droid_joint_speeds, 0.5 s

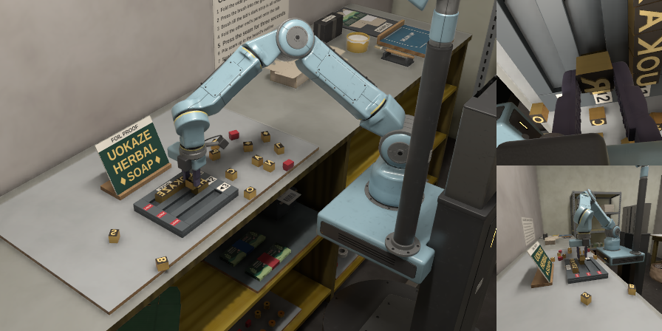R joints -21 46 45 89 -56 71 -33, 441 413 82, 0 -1 -100, 100 -3 0, 26. Torso joints 439. Camera -496 1366 1064, 51 -64 -57, -78 -62 0

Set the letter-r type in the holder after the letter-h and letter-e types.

[-0.02, 0.02, 0.00, -0.02, -0.01, 0.00, -0.05, 0.99, 0.000]
